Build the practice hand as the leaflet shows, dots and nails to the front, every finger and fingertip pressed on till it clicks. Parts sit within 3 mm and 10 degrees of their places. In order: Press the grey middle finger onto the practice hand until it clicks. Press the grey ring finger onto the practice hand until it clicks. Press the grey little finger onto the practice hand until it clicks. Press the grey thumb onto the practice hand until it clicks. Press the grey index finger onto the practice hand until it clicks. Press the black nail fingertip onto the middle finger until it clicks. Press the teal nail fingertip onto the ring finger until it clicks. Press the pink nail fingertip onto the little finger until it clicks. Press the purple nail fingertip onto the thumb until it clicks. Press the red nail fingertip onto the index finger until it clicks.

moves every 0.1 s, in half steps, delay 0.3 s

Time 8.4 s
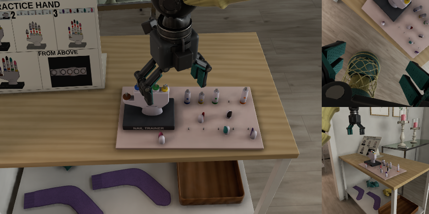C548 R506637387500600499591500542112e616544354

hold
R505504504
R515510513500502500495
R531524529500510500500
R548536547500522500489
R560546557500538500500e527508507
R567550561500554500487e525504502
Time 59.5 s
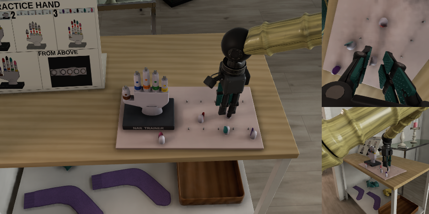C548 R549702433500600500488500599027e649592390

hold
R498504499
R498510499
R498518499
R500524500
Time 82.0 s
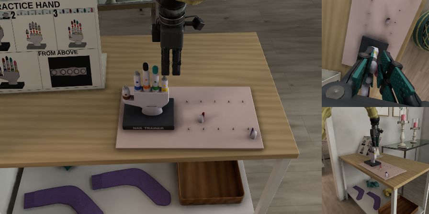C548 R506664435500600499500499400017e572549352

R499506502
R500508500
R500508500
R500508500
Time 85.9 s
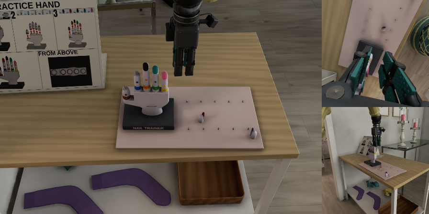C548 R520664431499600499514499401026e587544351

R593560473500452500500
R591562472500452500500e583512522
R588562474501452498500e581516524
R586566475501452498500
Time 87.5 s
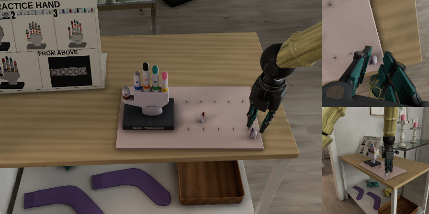C548 R571701417500600500584500446026e627551362

R498524499
R500524500
R500522500
R501516498
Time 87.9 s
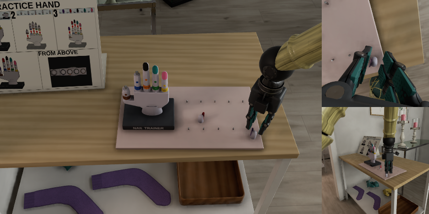C548 R571705417500600500584500445026e625553364

R501512498
R498506499
R498504499
hold
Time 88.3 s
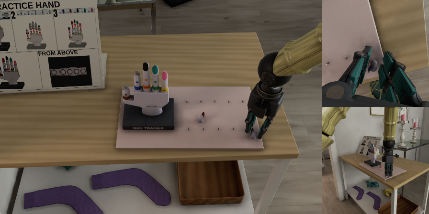C548 R571709417500600500584500445026e623554366

hold
R500498500500500500474
hold
hold
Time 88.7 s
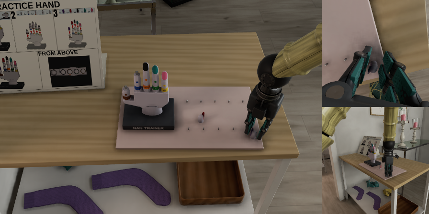C548 R571709417500600500584500445026e623554367

hold
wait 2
R500486500
R496468501
R480446502500496500500e520484477
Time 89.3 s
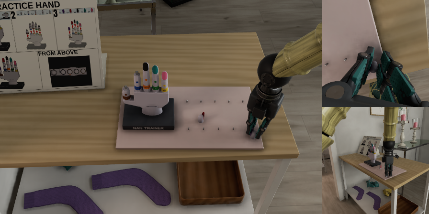C548 R571709417500600500584500445017e623554367

R463430505500490500500e518484476
R444418511498478499500e512486481
R428414515498466499500e509494490
R418416514500454500500e508502502
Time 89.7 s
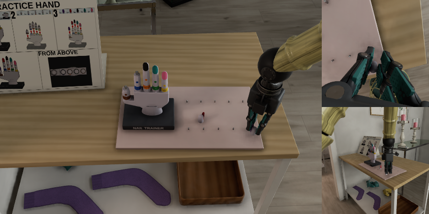C548 R569703417500600500584501446017e625552363

R417422516500444500500e507508511
R417426516500440500500e501514517
R413428516500440500500e493518521
R411430516500440500500
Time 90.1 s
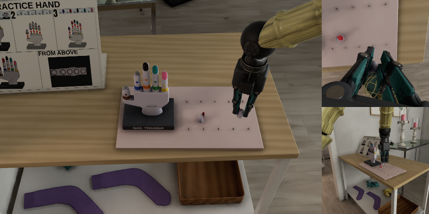C548 R553683420500600500596500473017e627550362

R409432517500440500500
R407436516499440502500
R404438518499440502500e460526533
R403444520500440500500e453528535
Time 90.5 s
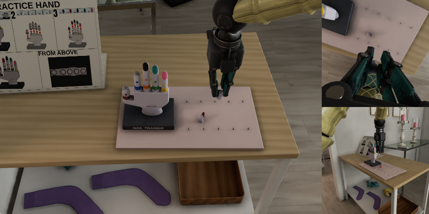C548 R537669423500600500599500512017e625553365

R402448519500440500500e442528532
R397452520500440500500e431530531
R395458519501440503500e426534529
R390470522501440503500e417540530
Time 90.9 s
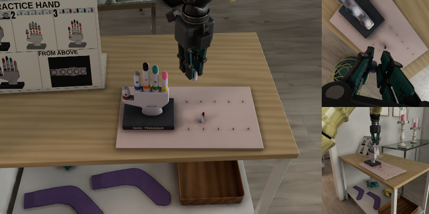C548 R514654427500600499582500558017e612559373

R390486522500440500500e409546530
R390512522500440500500e404554530
R397540520502442501500e411562528
R419572516502450501500e428566529
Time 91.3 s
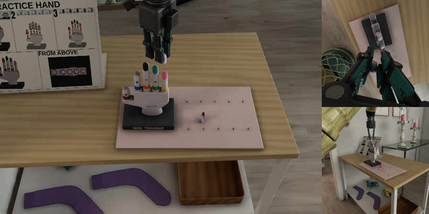C548 R492646432500600499549501587017e594568379

R443596513501460503500e449564530
R466602508501474503500e473554527
R486592504502486501500e487540521
R496566501
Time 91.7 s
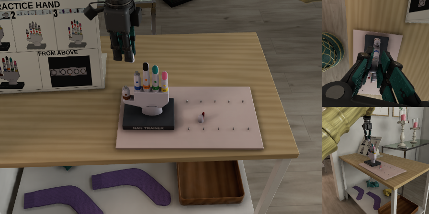C548 R472656435501600498511501599017e578581385

R499540497
R501518498
R500506500
hold
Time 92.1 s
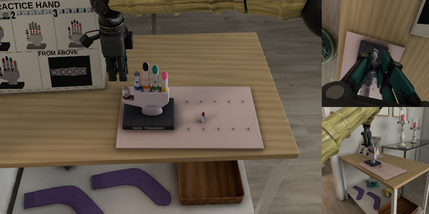C548 R469673436501600499502501600017e576587388

hold
R501502498
R501506498
R500508500
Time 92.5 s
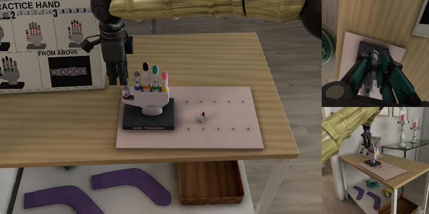C548 R469674436500600499502501600017e576587388

R500508500
R500508500
R501508498
R500510500
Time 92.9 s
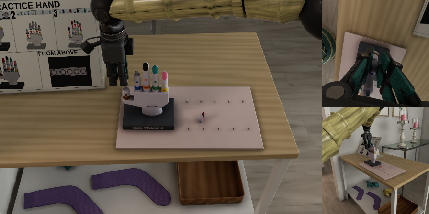C548 R469676436500600499502501600017e576588388

R500510500
R498514499
R498518499
R498520499
